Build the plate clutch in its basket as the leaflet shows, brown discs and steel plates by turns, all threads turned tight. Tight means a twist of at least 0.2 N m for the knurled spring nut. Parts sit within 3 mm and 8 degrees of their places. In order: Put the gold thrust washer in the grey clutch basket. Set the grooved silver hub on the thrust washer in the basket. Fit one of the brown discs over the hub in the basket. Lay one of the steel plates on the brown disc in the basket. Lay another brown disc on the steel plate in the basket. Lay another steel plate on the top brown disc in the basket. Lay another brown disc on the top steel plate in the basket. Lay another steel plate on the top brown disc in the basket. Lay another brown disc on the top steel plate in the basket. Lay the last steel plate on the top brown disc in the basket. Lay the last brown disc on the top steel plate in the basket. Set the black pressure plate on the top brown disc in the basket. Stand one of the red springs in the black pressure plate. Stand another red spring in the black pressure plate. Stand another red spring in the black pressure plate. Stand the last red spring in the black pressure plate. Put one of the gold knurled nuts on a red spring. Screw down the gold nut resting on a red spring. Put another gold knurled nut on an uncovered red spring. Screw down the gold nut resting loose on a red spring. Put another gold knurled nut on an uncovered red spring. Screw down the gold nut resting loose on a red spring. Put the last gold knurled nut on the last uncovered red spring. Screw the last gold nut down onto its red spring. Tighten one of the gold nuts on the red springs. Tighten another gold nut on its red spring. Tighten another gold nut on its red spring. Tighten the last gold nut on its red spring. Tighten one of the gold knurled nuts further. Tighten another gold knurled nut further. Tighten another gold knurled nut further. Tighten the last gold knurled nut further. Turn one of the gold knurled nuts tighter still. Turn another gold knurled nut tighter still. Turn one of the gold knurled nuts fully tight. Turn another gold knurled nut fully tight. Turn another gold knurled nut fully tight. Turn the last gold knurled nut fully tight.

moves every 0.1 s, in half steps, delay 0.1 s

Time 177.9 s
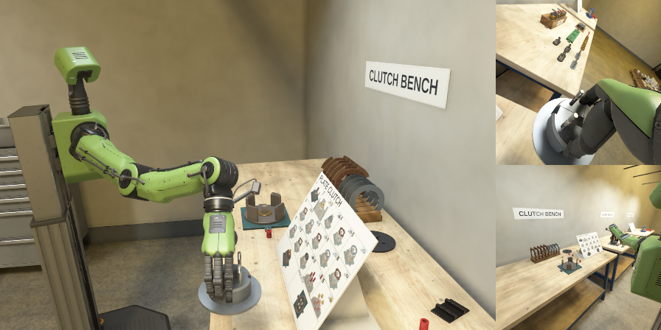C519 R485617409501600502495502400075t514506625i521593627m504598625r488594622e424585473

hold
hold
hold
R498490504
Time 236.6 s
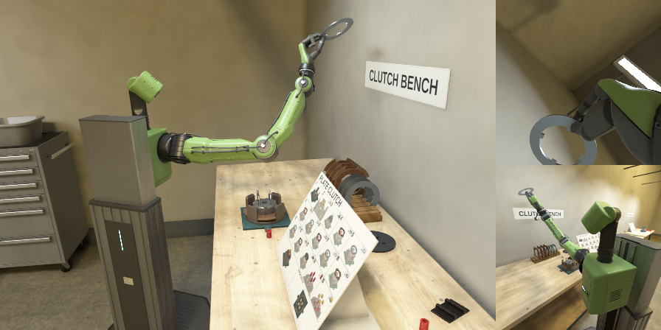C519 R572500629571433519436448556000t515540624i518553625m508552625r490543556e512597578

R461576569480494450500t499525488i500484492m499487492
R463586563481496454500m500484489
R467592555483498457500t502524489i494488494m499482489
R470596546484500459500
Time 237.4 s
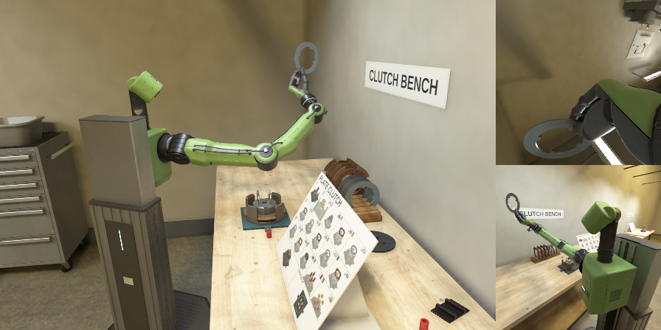C519 R557535654517411542420513559000t512541623i525550624m507555626r490543556e513607583

R475604518484502463500
R476602512483502465500
R476602510483502465500
R475604506482502463500t507526488i495488494
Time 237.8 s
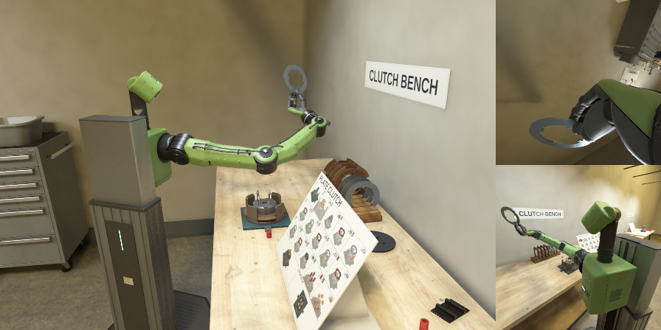C519 R551558659495415552428539558000t512540623i525550624m506554625r490543556e512608579

R473602504480500462500
R469602501480498462500
R470594499481494467500
R480558499487496478500
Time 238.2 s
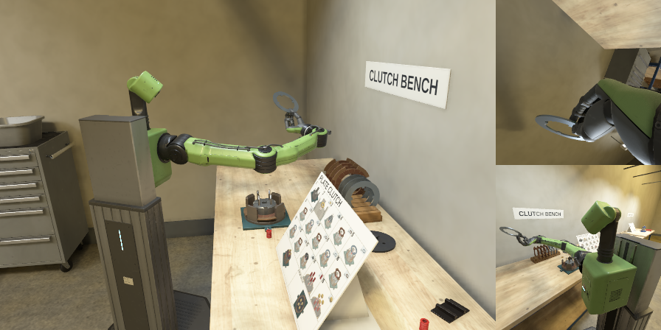C519 R545581660474427563442564551000t513539623i524550624m506553625r490543556e511605574

R492520501t507528487m499485491
hold
hold
R484538499492496487500
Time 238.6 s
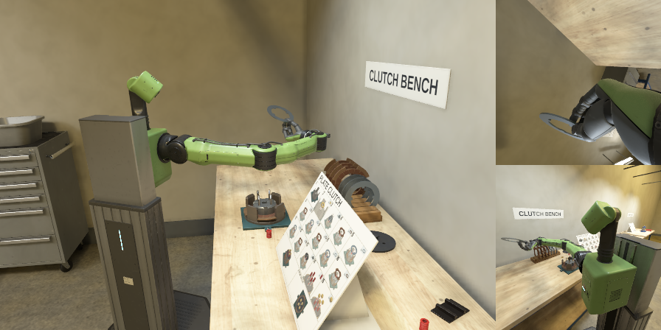C519 R543589660466433566448572546000t513539624i524550624m504552624r490543556e511603573

R470580497484490473500
R461598494479484466500
R459594493481482467500t508529486m501485491
R455594493480478471500
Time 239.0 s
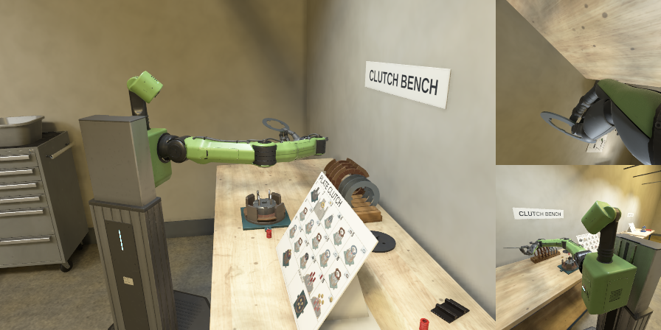C519 R537603660452446569458583536000t513538624i524551624m504552624r490543556e511599573

R453594490482476473500
R452592486482472475500m499487492
R450590484483470479500
R451586480486470484500
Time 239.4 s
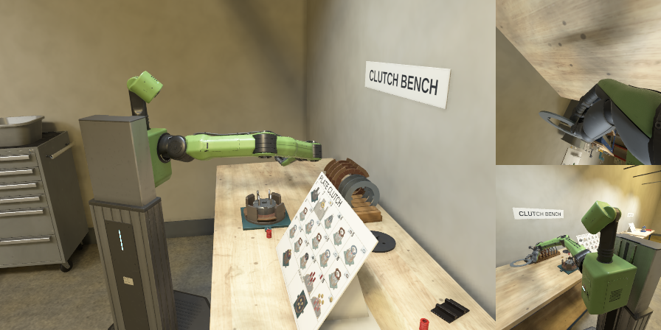C519 R527624657432467565471594518000t514538624i524550624m506552624r490543556e512591577

R453578478488472486500
R462560482491476491500
R472542487493482495500
R485520494
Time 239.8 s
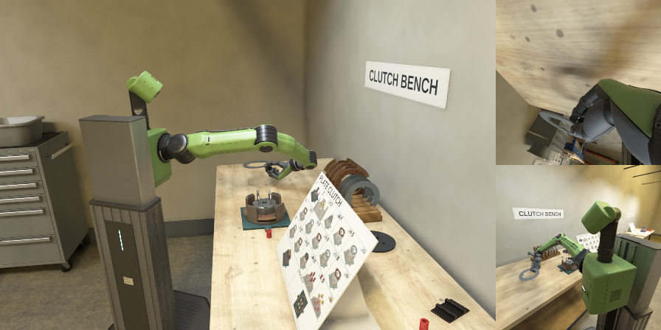C519 R517641652417479552479598505000t514539624i524551624m506552624r490543556e513588585

R494506497
hold
hold
hold
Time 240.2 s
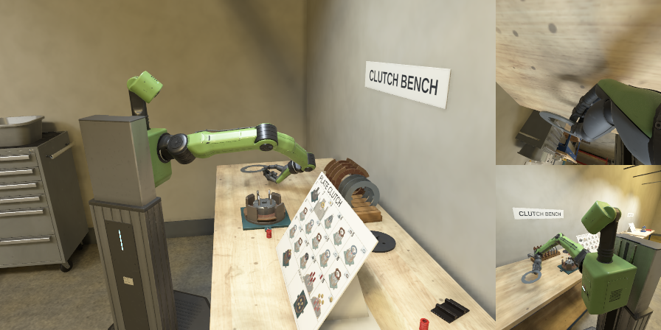C519 R515644651415481549479598502000t514539624i524551624m506552624r490543556e513587586

hold
R500496500
R500488500e500490500
R498476500e500478500
R498464500e500466500
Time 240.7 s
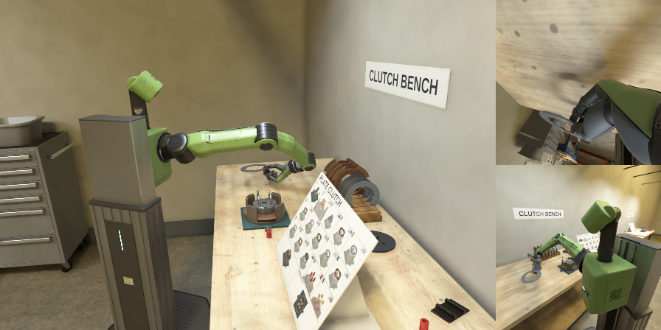C519 R515642651415481549480598502000t514539624i524550624m506552624r490543556e513587587

R498456500e500460500
R498448498e500456500
R498442498t508530486m499487493e500452500
R496444499e500452500
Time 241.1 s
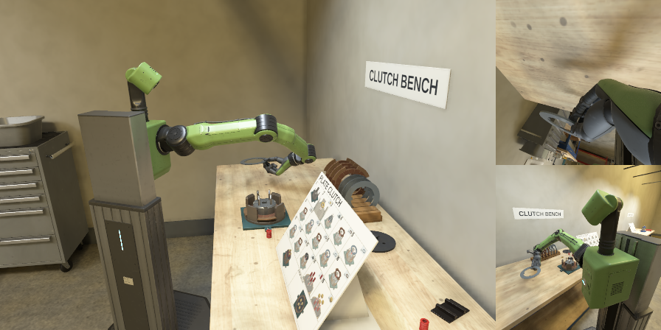C519 R515633651415481549479598502000t514539624i524551624m506552624r490543556e513578587

R496450499e500454500
R496450497i496486493m501486492e500454500
R498452498e500454500
R498452498t505530485i495485492m501488492e500454500
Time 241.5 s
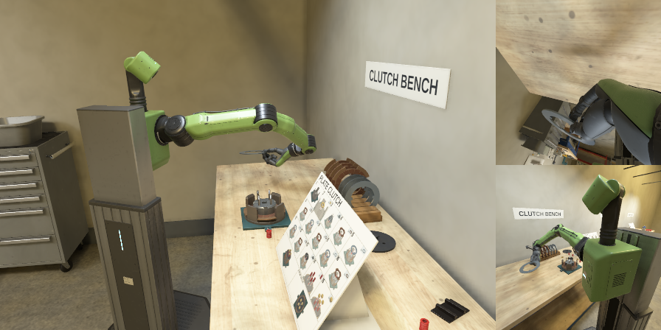C519 R515622651415481549479598502000t517538624i525551624m506551624r490543556e513568587

R496454497i494485492m498489493e500454500
R496450497e500454500
R496450499i497487494m501488493e500454500
R498450500i500487495m503488493e500454500
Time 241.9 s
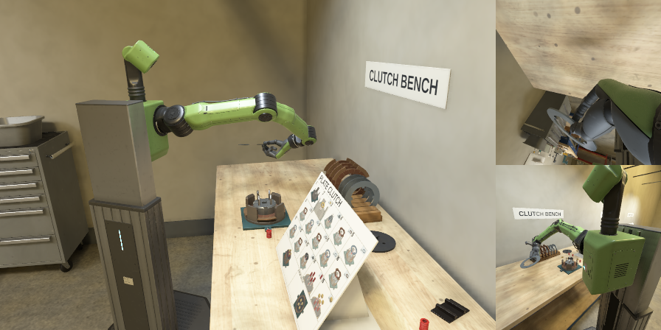C519 R515612651415481549479598502000t516539624i520552624m502549623r490543556e513558587

R496452499e500454500
R498450498t501529486m500490495e500454500
R496450497t499529486i498485493e500454500
R498450498m499492496e500454500
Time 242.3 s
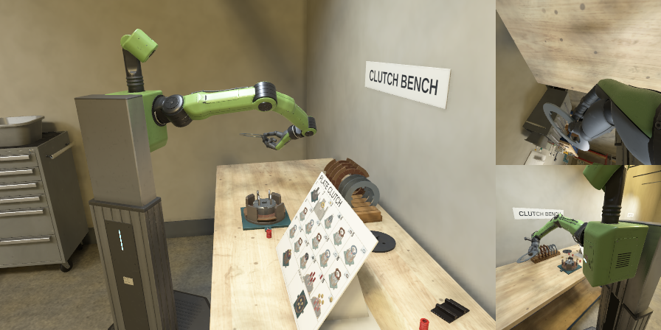C519 R515602651415481549479598502000t520539624i522553625m508550624r490543556e513548587

R496456499t497528486m497494497e500456500
R496466497e500460500
R496480497i500485493m499492495e500474500
R498490500
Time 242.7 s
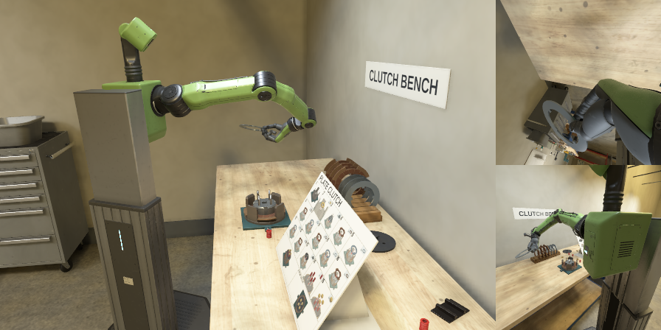C519 R515594651415481549479598502000t519540624i520554625m506550624r490543556e513539587

Rt497527487
hold
R500498500
Rt496527486
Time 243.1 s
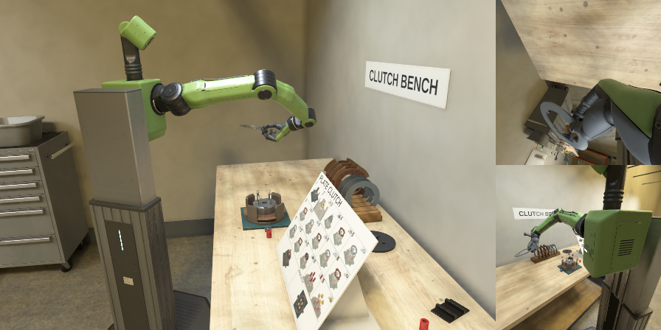C519 R515594651415481549479598502000t519540624i521553625m506550624r490543556e513537586

B500500499
B500500493
Rt495527486 B500500481
R500498498 B500500466
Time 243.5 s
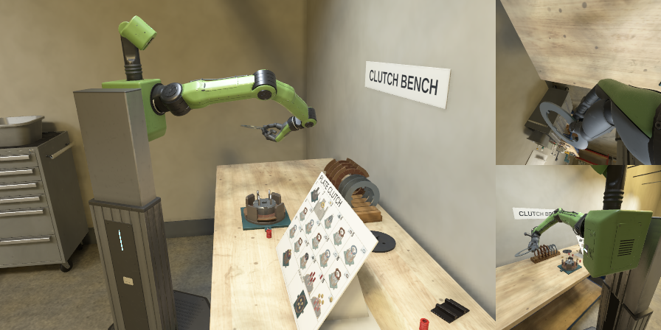C519 R515594650416481550480598502000t518540624i521553625m506550624r490543556e513537586

B500500453
B500500442
R500498496t494527486 B500500433
B500500427
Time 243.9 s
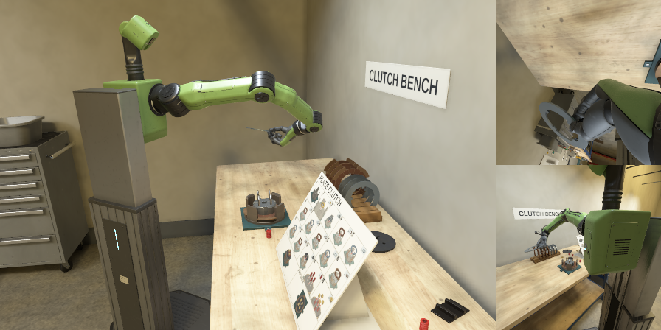C519 R522594630424481562480598505000t518540624i521553625m506551624r490543556e511537570

B500500423
B500500422
Rt493527486m499491495 B500500425
B500500430
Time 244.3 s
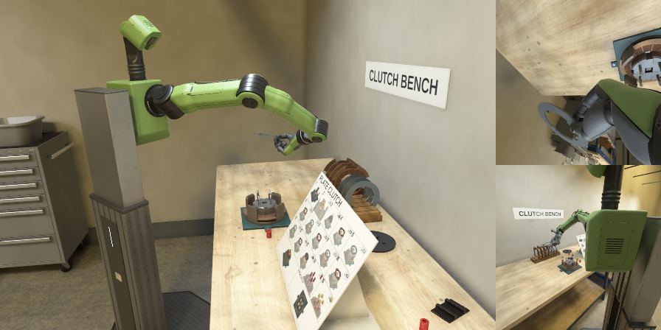C519 R527594598439481577482598509000t517540624i521553625m506551624r490543556e502538542

B500500437
B500500446
B500500458
R497498503 B500500472
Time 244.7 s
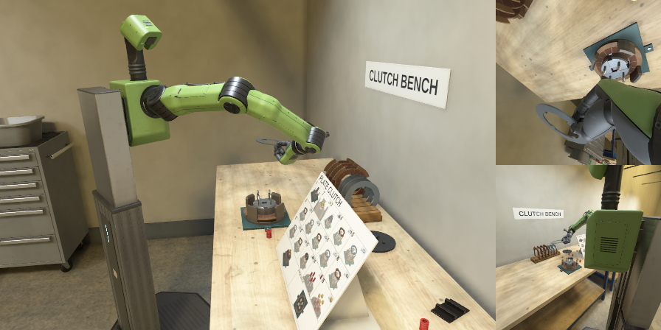C519 R525594573454481587484598512000t515540624i521553625m506552624r490543556e490538521

R498498505 B500500486
hold
R500498504
hold
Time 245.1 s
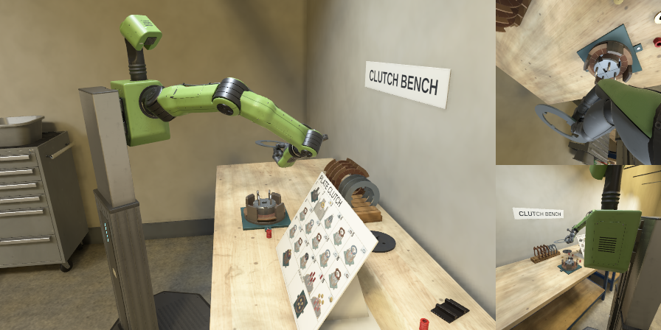C519 R524594568457481588484598513000t515540624i521553625m506552624r490543556e486538515

hold
hold
R490516492505502497500
R481538482511506495500
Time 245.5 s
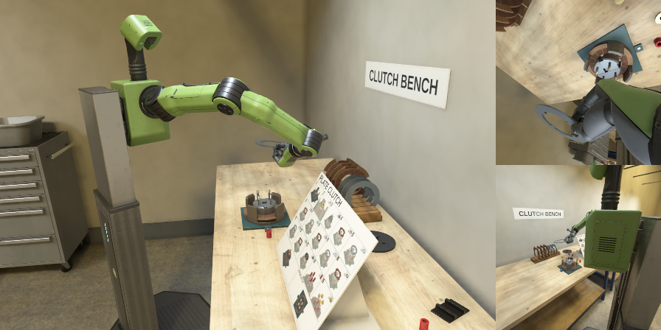C519 R524594568457481588484598513000t515540624i521553625m506552624r490543556e486537515

R469558470513508494500
R460566461513508494500t495527487i499486494
R455572455507506492500
R455570450501502493500
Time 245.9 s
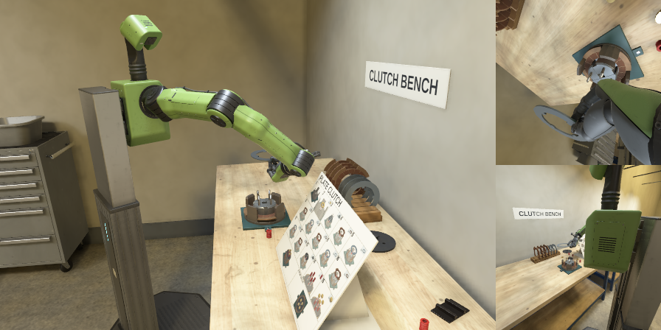C519 R517606561461475589489597522000t513540624i523552625m506552625r490543556e482545510

R461564450494498492500i497489495m499488494
R467556452491496491500t500528487i497491496
R475542461492496493500
R481528473493496494500t503527487m497489495
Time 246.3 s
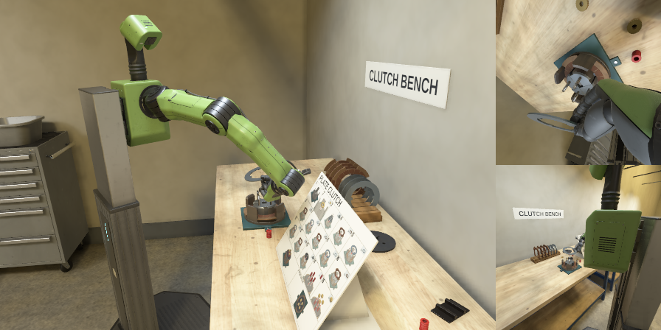C519 R509619551459482589495598518000t509540623i522550624m509553625r490543556e479550507

R490514487
R497504497499498498500t505527487m497488494
R500498500m497487493
hold
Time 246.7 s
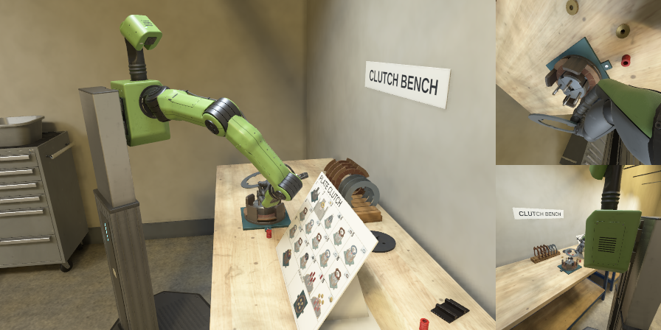C519 R508622548457485589497599516000t508540623i522550624m508554625r490543556e479551507

R502498504t507527487m499485492
R509494520502508504500i498489495m502484491
R521488541503516505500
R533484562506524508500t509528487i498488494m502485491
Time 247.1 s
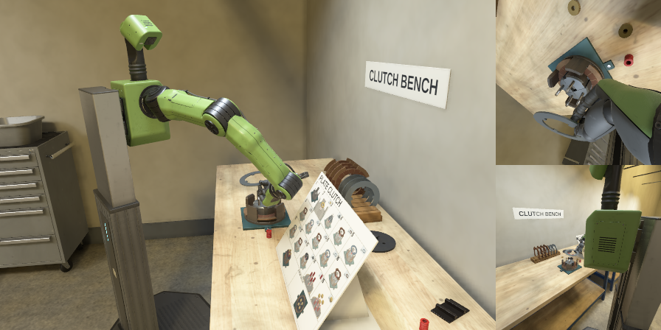C519 R509622550460484590496599516000t508540623i522551624m506553625r490543556e479551507

R540480578507528510500i498489495m498487493
R541480589508532512500
R537480595508534512500
R533486599508538512500
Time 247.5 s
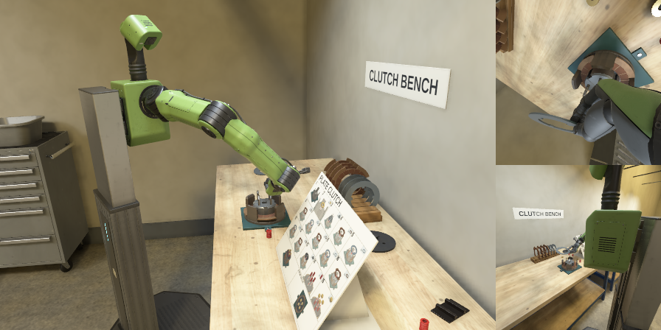C519 R518618567481478596493597521000t510540623i522550624m509553625r490543556e476552505

R525490603505540511500t509528487
R516496601504542509500
R502500596505544506500
R490504584505546506500
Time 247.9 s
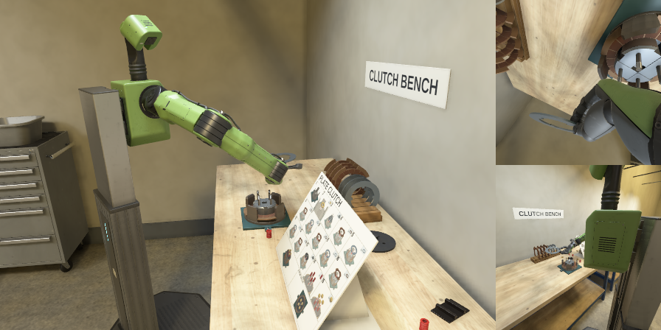C519 R524616588510474596494596527000t511540623i522550624m509553625r490543556e472558502

R479506569503548505500t510529486m496486492
R468510554502548504500
R455512541500546504500
R445516528500548504500
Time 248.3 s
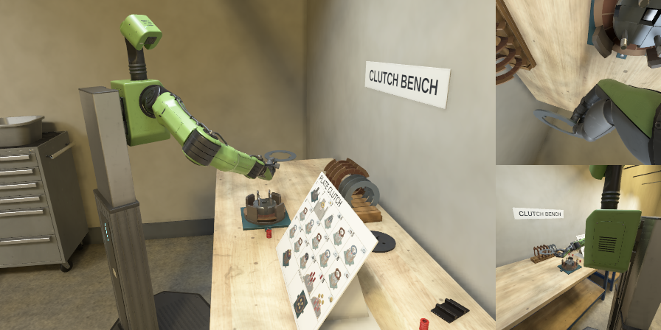C519 R520617601542472587500595530000t511539624i522552625m505553625r490543556e464570499

R437516516499550507500
R434518506500546509500
R436522505501540511500
R440524508505536511500e346620573
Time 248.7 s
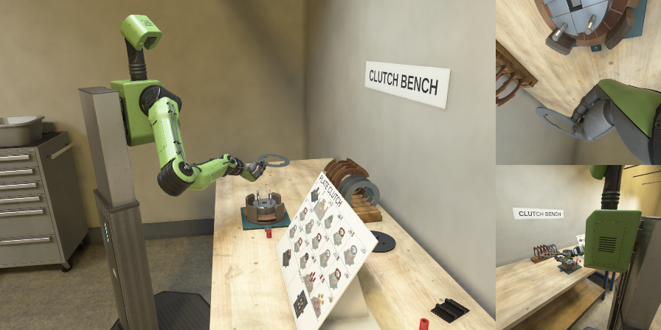C519 R508621603570476568505596528000t512539624i522552625m504552624r490543556e442594501

R445524514507534510500
R454518519507526510500t510529486i498487494m501487493
R466514518506518508500
R484506512504510505500
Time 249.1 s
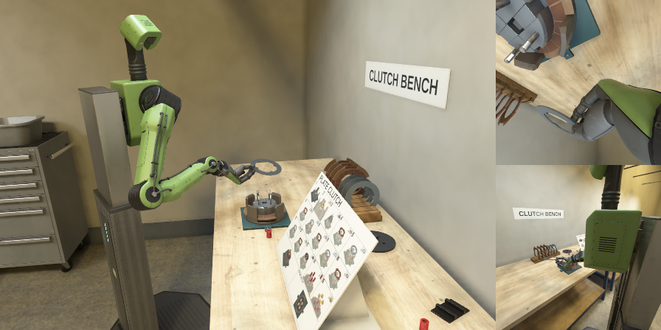C519 R498626605584480550504595531000t513539624i522552625m502551624r490543556e411615519

R495502504
R500500500500500500500t506530485i497485493m503491495
hold
hold
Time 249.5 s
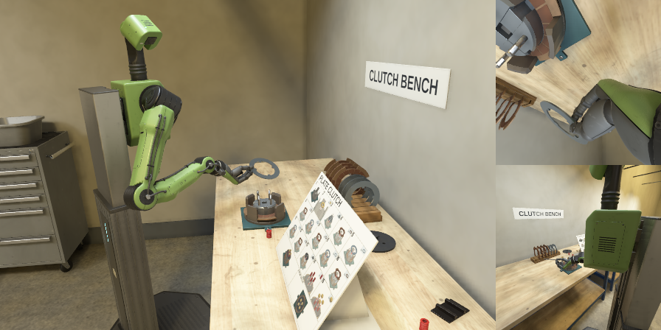C519 R497627606586481547503595532000t517539624i521553625m504550624r490543556e404619526

Rt502529486 B500500495
B500500482
Rt500527486i500483492 B500500464
B500500449
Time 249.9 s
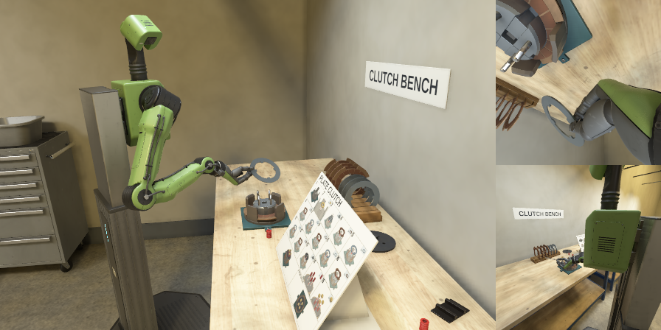C519 R497627602588481545504595532000t518540624i520554625m505550624r490543556e403619525

B500500437
Rt498528486i495486493m500491495 B500500431
B500500429
B500500434
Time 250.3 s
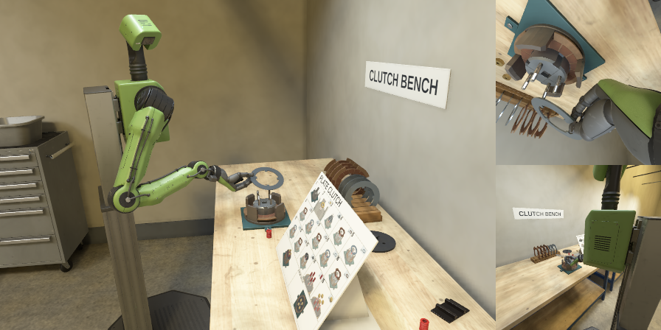C519 R496627581594481528510595530000t518539624i524553625m505550624r490543556e391618523

B500500443
B500500457
B500500473
Rt498528486i498484493
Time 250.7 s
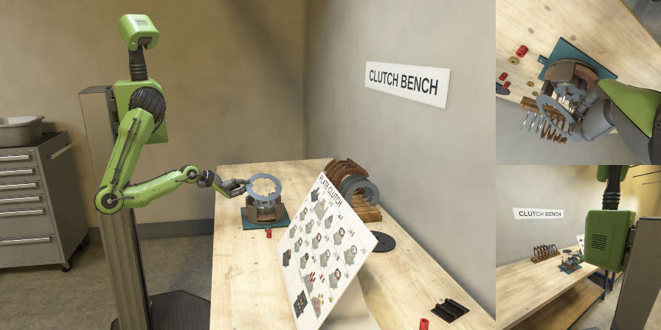C519 R493627564597481513514595529000t518540624i522553625m505550624r490543556e379618522

hold
hold
Rt497528486
hold
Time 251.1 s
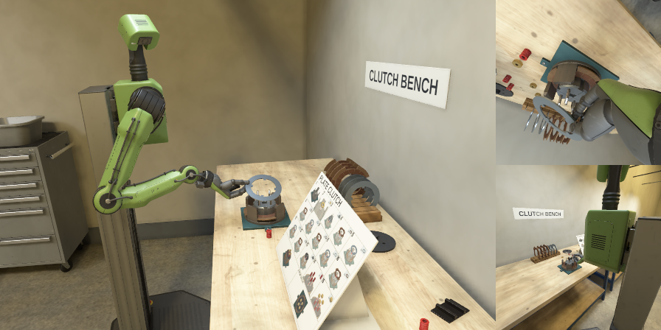C519 R493627563597481512515595528000t518539624i524553625m505550624r490543556e377618523

hold
R513492498492500500500
R525484497484500502500t496528486i496485493
R541476492476500502500
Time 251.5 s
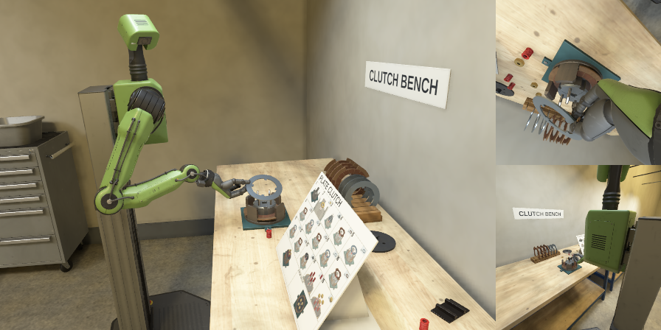C519 R494626563597482513514596525000t517539624i524553625m505550624r490543556e379619522

R551472490469500504500
R555472489469502504500
R554476490472502503500
R545482491476500502500t495528486m501492496
